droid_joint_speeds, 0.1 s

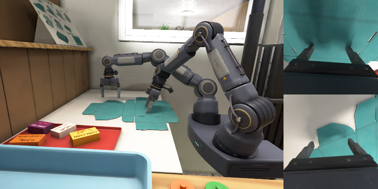R joints 7 55 8 40 -26 88 -74, 636 -300 46, -5 1 -100, -96 29 6, 104. L joints -62 53 -10 89 -28 47 74, 400 -170 17, 35 0 -94, -1 100 0, 100. Torso joints 399. Base. Camera 462 725 323, -3 -97 -25, -100 2 3

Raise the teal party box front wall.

[0.05, 0.06, -0.01, 0.12, 0.00, -0.18, 0.03, 0.06, 0.01, 0.08, -0.01, -0.01, -0.01, -0.06, 0.02, 0.09, 0.000, 0.000, 0.000, 0.00]
